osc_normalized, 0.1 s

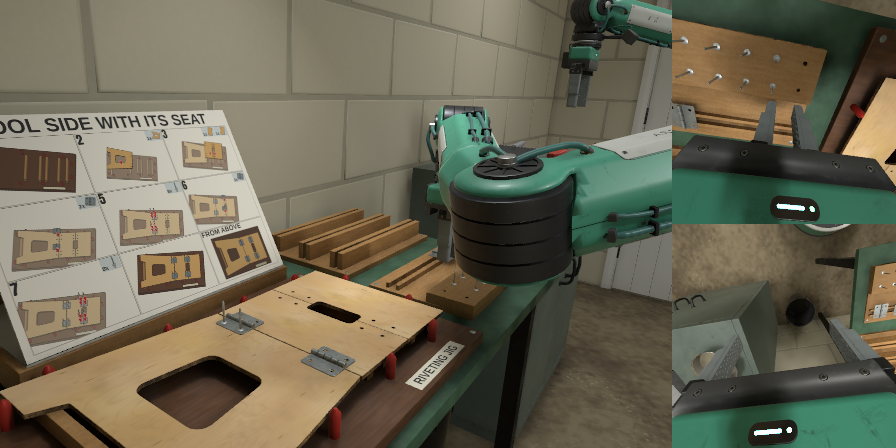R 458 -345 319, 0 0 -100, 0 100 0, 110. L 520 218 70, 0 0 -100, 0 100 0, 20. Base. Camera 218 972 338, 56 -78 -27, -81 -59 4

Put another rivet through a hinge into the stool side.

[0.000, 0.000, 0.000, 0.000, 0.000, 0.000, -1.00, -0.004, -0.025, -0.053, 0.000, 0.000, 0.000, 0.63, 0.000, 0.000, 0.000]
